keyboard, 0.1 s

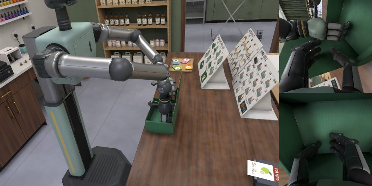R 84 799 951, 0 100 0, 23 0 97, 21, tips 0 -20 145, 23 19 147, 0 19 147, -23 20 147. L 124 689 1049, 7 29 -95, 8 95 30, 23, tips 0 21 145, 23 -19 146, 0 -20 147, -23 -18 146. Base. Camera 819, -4 53 85, 100 8 0

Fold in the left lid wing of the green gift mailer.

R> z2 thumb 0 -1 0 L> x1
